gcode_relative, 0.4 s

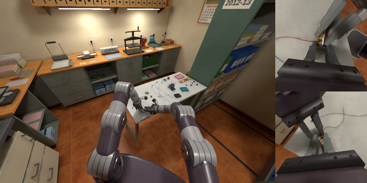R 566 155 837, 16 84 -52, 98 -19 0, 19. L 555 191 816, 11 -31 -94, -95 -32 0, 30. Base. Camera 21 30 1549, 70 26 -66, 35 -94 0

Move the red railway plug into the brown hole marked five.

T1 G91 G1 X2.6 Y10.3 Z-4.8 A0.5 B-0.2 C0.0 S16.0
T2 G91 G1 X0.0 Y0.0 Z0.0 A0.0 B0.0 C0.0 S0.0
